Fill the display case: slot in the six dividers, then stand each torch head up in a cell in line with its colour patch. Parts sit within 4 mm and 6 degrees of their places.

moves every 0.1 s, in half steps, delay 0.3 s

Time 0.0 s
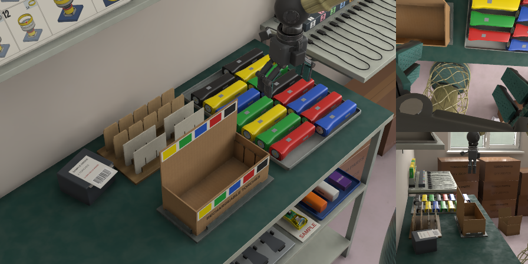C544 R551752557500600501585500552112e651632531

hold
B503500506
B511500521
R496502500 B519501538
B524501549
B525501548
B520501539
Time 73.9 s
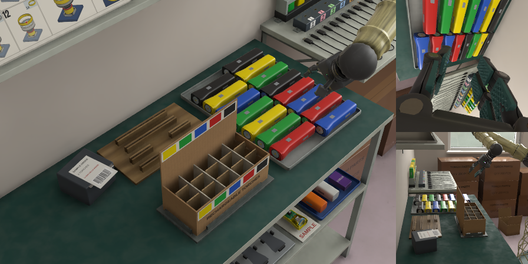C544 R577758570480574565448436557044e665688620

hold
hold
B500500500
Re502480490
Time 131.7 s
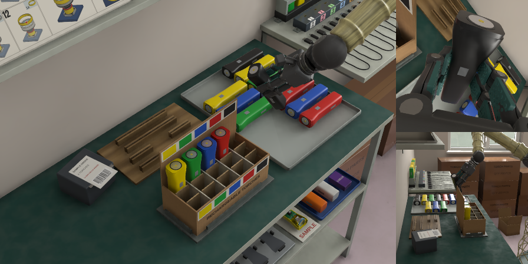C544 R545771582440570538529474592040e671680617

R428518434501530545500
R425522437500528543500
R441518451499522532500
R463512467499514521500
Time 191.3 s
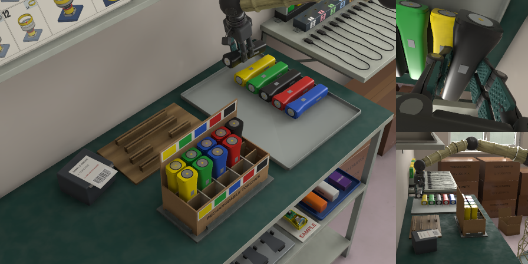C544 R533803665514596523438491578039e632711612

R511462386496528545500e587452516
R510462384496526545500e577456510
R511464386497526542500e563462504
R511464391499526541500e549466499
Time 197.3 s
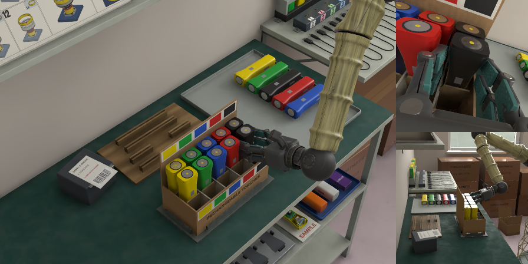C544 R530795547433533567571500571054e610691583

hold
hold
hold
hold
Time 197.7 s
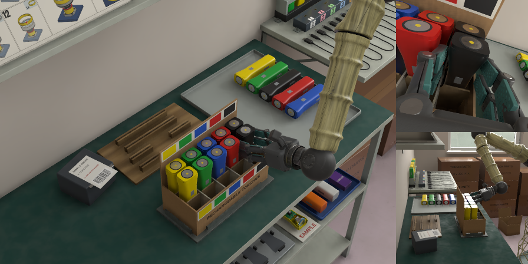C544 R530795547433533567571500571054e610691583

R505484497
R510468497
R512454494
R512446492
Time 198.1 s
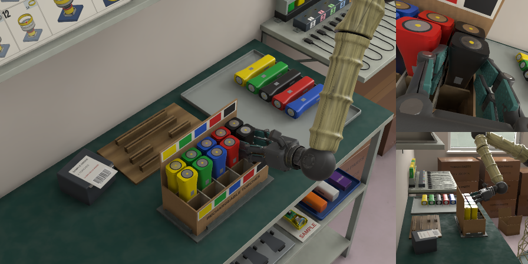C544 R530795547433533567571500571054e610691583

R511440487e527464504
R518438486502500499500e530462505
R533448494501496493500
R543458505499490485500
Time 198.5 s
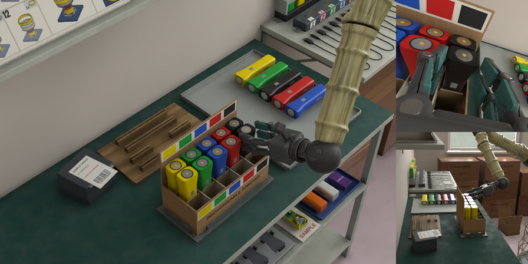C544 R532786546433533567570500571054e614685584

R542470521500482473500
R535480534500474462500
R526490541498470456500
R519496546498470456500
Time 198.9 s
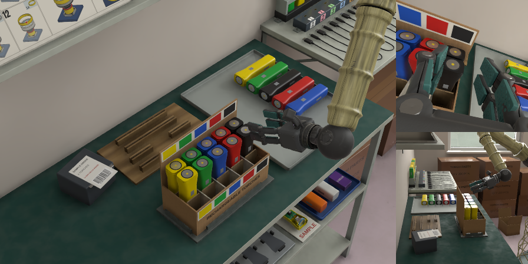C544 R539775545433537564568496574054e624676587

R516502557499470455500e596488547
R514510567499470455500
R512520579498470456500
R509528592498470456490
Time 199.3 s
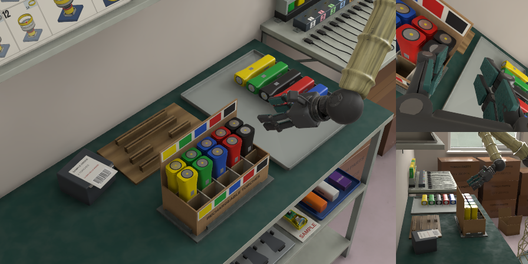C544 R545772554435557550547478586054e646669598

R507536605498470456500e549512529
R507542614499470455500e533524530
R508548620500470457500e516530528
R508548620500470457500e502536526
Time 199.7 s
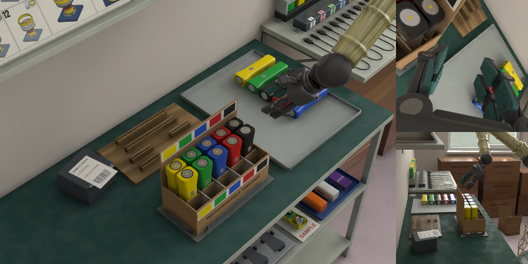C544 R547777571448577536518468593054e662669606

R507546618500470457500e490542525
R506546616500470457500e480548522
R507548618500470457500e468550516
R508548620500470457500e455548509
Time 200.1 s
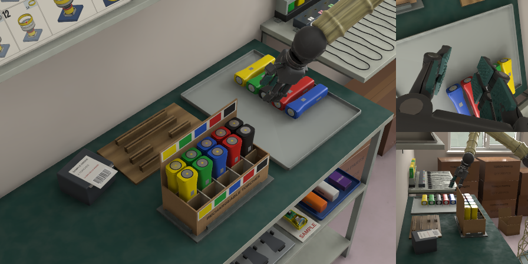C544 R548785593465590527490468594044e667675613

R507546618500470457500e445548503
R508544615501470459500e436550499
R507544614502472461500e432552495
R507540605501474463500e429550489
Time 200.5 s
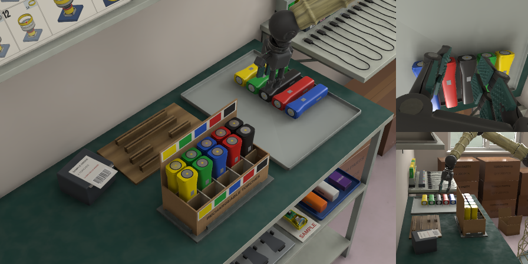C544 R550797623494598521457478588045e660686617

R505530576503480471500e443540489
R501516546504486482500
R501504520503492492500
R500498504
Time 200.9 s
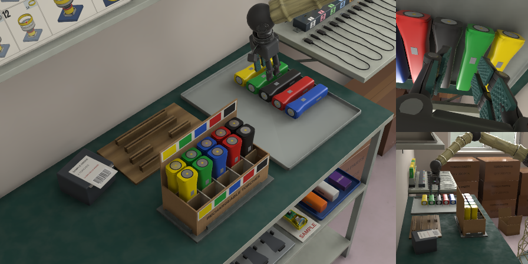C544 R551807647518596521436495577044e647698616

hold
R499500498
hold
hold
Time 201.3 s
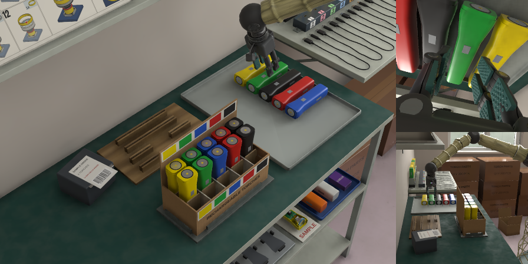C544 R552809654525594523431501572044e642701615

hold
R501498497
hold
hold
hold
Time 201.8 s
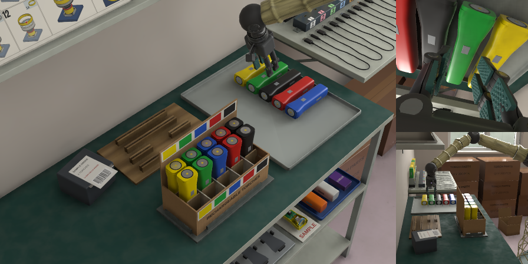C544 R551809653525594524431500572044e642701615

R500512500502500499500
R500526500
R499538498
R499542498
R501540497
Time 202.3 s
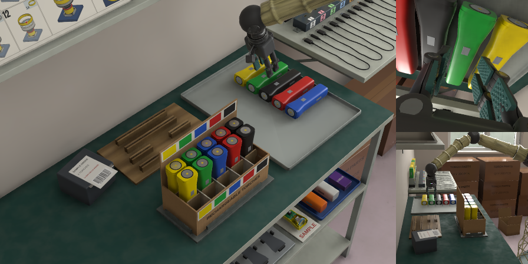C544 R551811654525594524431500572044e641701615

R501530497
R499516498
hold
R502506499500500500488
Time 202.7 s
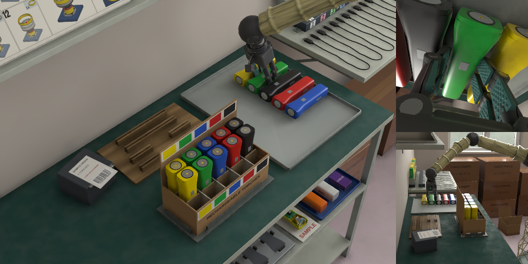C544 R551820654525594524431500572045e638705614

hold
hold
hold
R499502498
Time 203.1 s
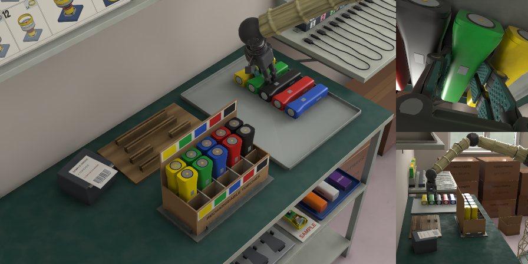C544 R551821654525594524431500572039e638706614

R499502498500500500504
hold
hold
hold
hold
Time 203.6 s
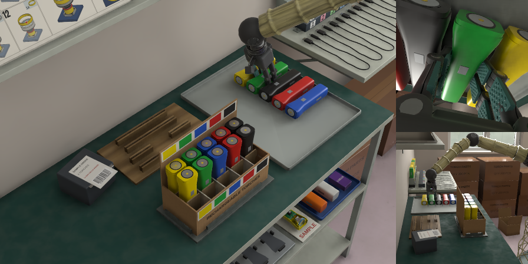C544 R551821654525594524431500572039e638706614

R500486500e508496503
R499466498e513490504
R500438491501502502500
R502422477501504506500
R498426445501510515500
R498444413499518525500e558448508
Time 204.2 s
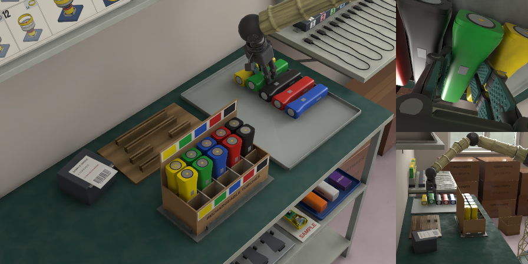C544 R551816653525594524431500572039e639705615

R496454392501524533500e565450509
R496458383500524536500e564452506
R498458377499524537500e558452499
R498458377499526537500e549452495
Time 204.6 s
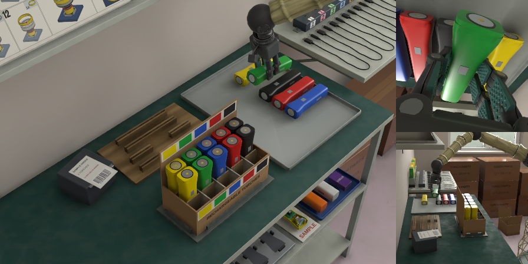C544 R551803640513596523439489579039e648694615

R499460379499526537500e539454489
R496460378500524538500e529452483
R496460378500524538500e519452477
R496458378499526537500e508450471
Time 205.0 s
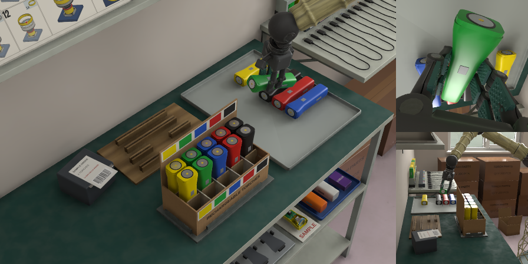C544 R551794614491597523460475588039e660683615

R496460378499526537500e497454468
R497460380500524538500e489458465
R495460381500524538500e476464463
R491464381500526538500e458474461
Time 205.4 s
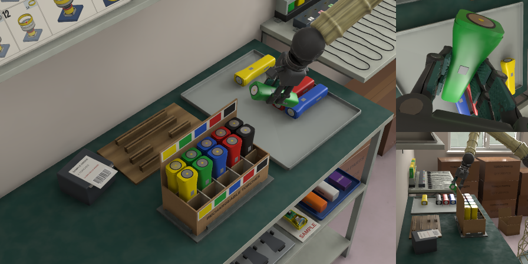C544 R550786589468591527486467593039e665672610

R476468384500528538500e434482455
R464476386500528538500e411490445
R448484390500526540500e390496431
R434490394500526540500e376506417
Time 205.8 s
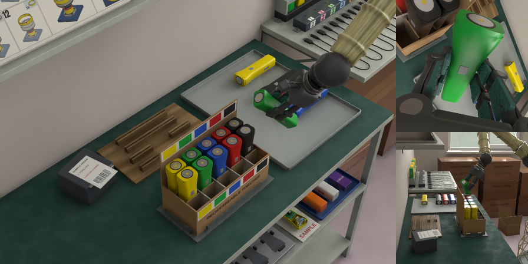C544 R549777563449578536513466593039e659664602

R423496403500526540500e372516408
R415500409500526540500e373526401
R413504410500524538500e376534395
R414504412501524538500e385540390
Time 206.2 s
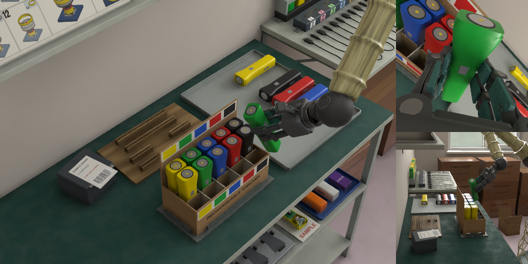C544 R537774540437562547541474588039e637663587

R419504416503524537500e396544389
R426504426501522533500e412546399
R444500443499516525500e439536426
R466500468501510515500e465524453
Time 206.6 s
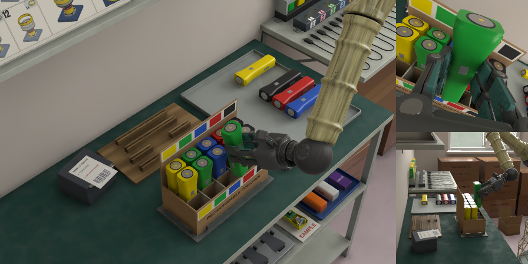C544 R519775520432543560562489578039e611670564

R485498488502504508500
hold
hold
hold
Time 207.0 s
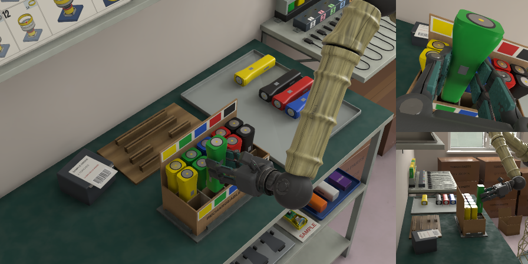C544 R508775509433531567571499571039e597678547

hold
hold
R501500502
hold
R501500502
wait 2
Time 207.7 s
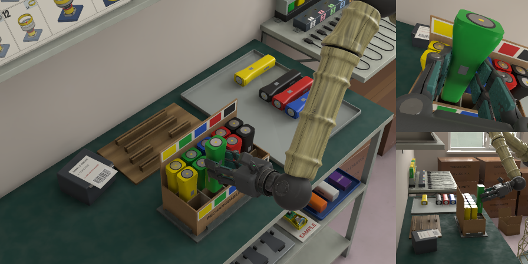C544 R508775509433531567571500571039e596678546

R498502501
R496508505501500502500
R496514505
R498518501
R504514495
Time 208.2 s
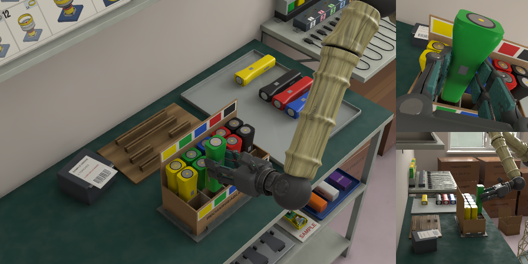C544 R508776510433531567571500571039e596678546

R508512494
R504518495
R500532500499500498500
R497546504498500496500e485532506
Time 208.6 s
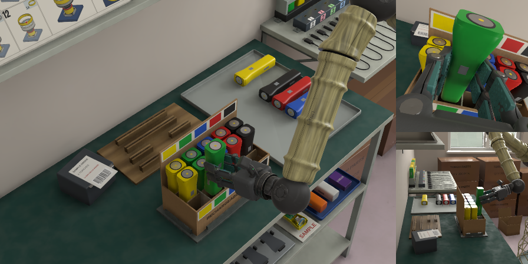C544 R508779510433530567571500571039e595680545

R497554504496500497500e483540506
R496556502e482536500
R499550498e481534494
R501528497
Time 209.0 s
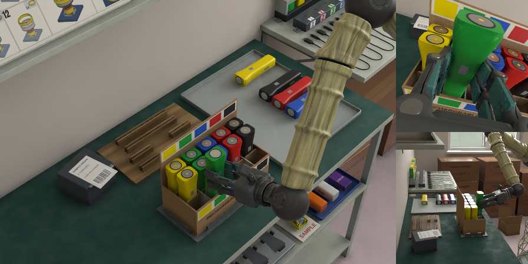C544 R508787510433532567571499571039e592685545

R502510499
hold
hold
hold
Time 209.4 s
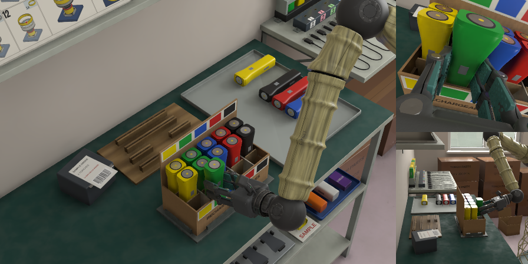C544 R507796510433532567571500571039e589692544

hold
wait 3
R499500498500500500510
R499500498500500500505
hold
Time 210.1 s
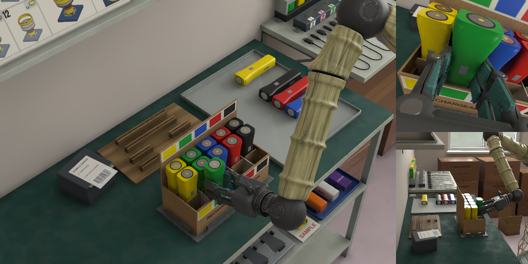C544 R507796510433533567571500571039e589692544

hold
R502498499500500500511
hold
hold
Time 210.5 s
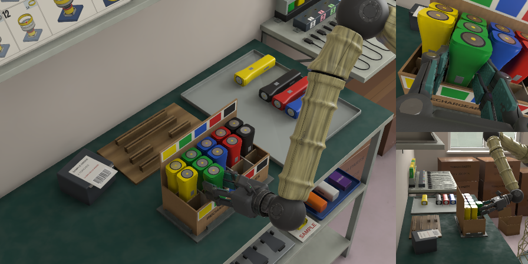C544 R507796510433533567571500571048e589692544

hold
hold
hold
hold
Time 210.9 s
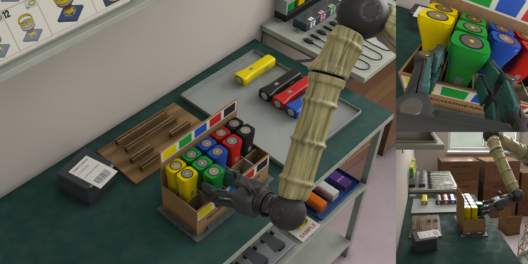C544 R507796510433533567571500571059e589692544

hold
hold
R503484496
R506468495
R509452491
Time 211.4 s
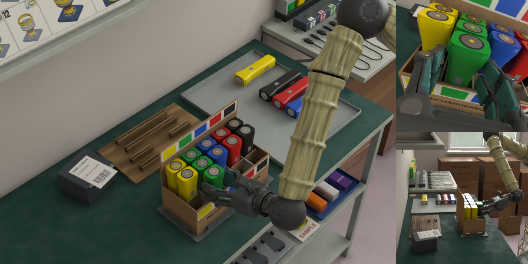C544 R507796510433533567571500571059e589692544

R510446488
R511442487e521462505
R516442487e522464509
R528444493500496496500e530458514
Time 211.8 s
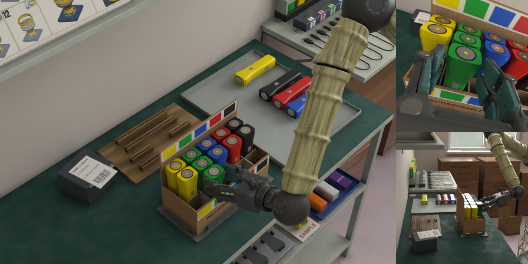C544 R509788508433533567571500571059e591687544

R543454500501492488500e541452526
R561466527500484478500e561448561
R572480557500478466500e583448597
R576488578499472458500e602454616
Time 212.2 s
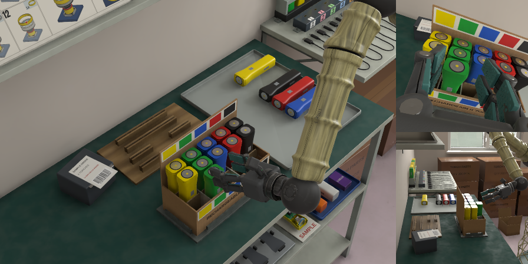C544 R514776506433535565569498572059e596678546

R576492582498470456500e615460619
R576492582499470454500e622468615
R576494582499470454500e625478607
R571496585499470454500e626488600
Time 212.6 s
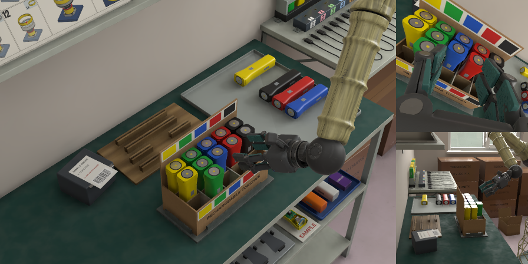C544 R529772519433552553553482583059e613668564

R565500592499470454486e621498591
R556506604498470456500e615512585
R544514612498472456500e600524577
R526524621500474460500e574536565
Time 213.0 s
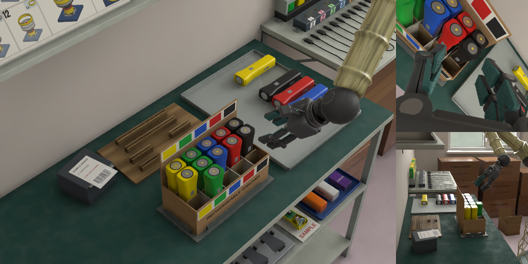C544 R544771537444573539524469592059e639663588

R509532623500478464500e551542555
R496538623501480468500e529546543
R491540622501482470500e514546536
R488540621501482472500e502544530
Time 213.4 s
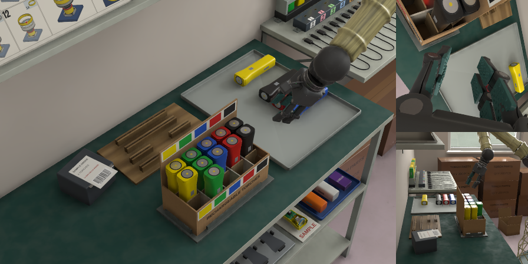C544 R552775562462588528494467594045e660667605

R486540622501482472500e495542525
R486540622501482472500e485542519
R486540622500482473500e478540514
R486538622501480475500e471540510
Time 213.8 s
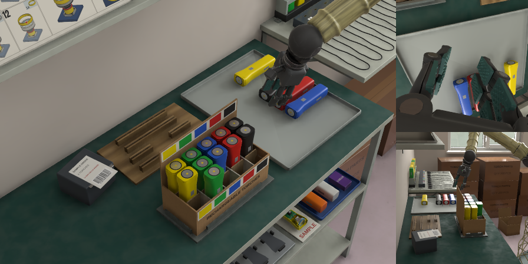C544 R550784589478595524474471592045e664678614

R488538621502480474500e462540506
R488540621502482474500e454542501
R485540620502482474500e445544497
R485540620502480474500e438548494
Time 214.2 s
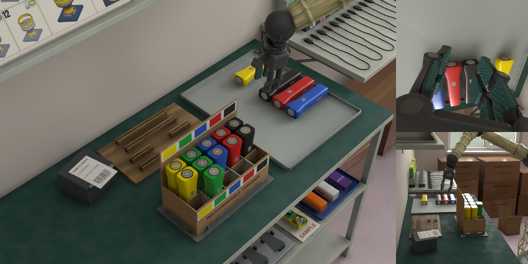C544 R547793616495598521456479587045e660687617

R485538620502480474500e431550488
R486538617502482474500e427560486
R488534607503484476500
R491526579502486483500
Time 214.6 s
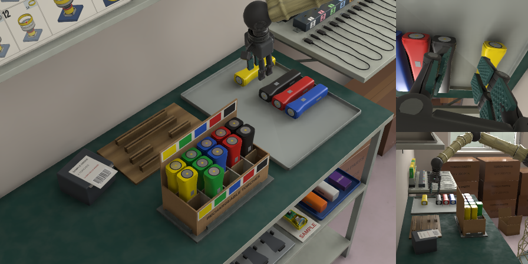C544 R544802642512597521441490580045e649697617

R493514548503490489500
R497504520
R497498504
hold
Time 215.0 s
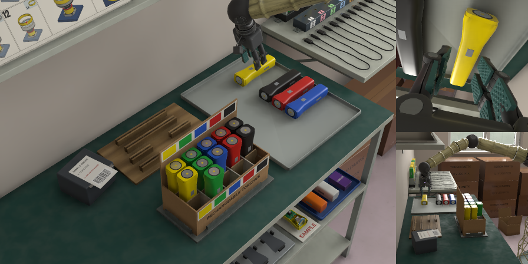C544 R542809663524594522432500573045e635709614

hold
hold
hold
hold
hold
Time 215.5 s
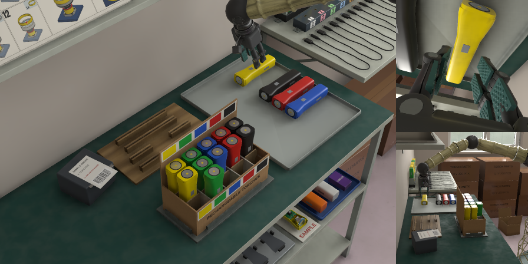C544 R541809664525594524431500573045e633711613

hold
R498512496499500498500
R500528496
R501540497
R500544500
R499540498e495526503
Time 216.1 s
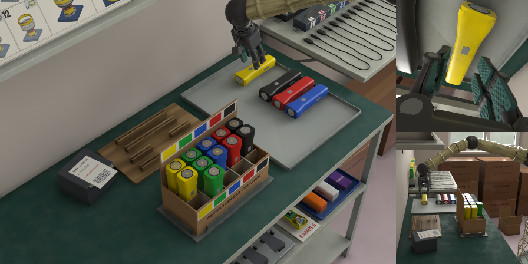C544 R541811664526594524431500573045e632712613

R499532498
R501518497
R501504497
hold
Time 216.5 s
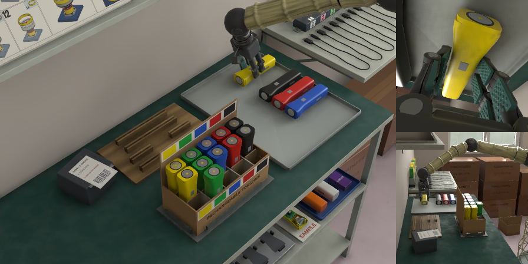C544 R541820664526594524431501573045e630717612

hold
R500498500500500500487
hold
hold
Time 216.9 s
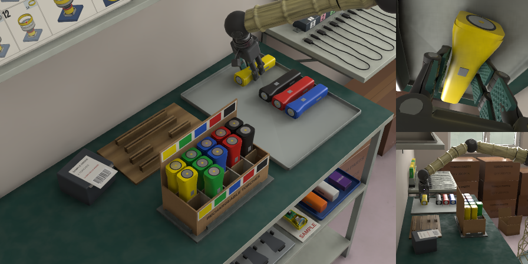C544 R541821664526594524431500573045e630718613

R501498497
hold
hold
R499498498500500500504
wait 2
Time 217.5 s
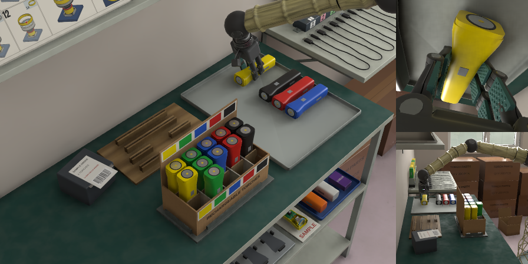C544 R541821664526594524431501573039e630718613

hold
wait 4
R502482499
R501462497501500502500
R502436490502502504500
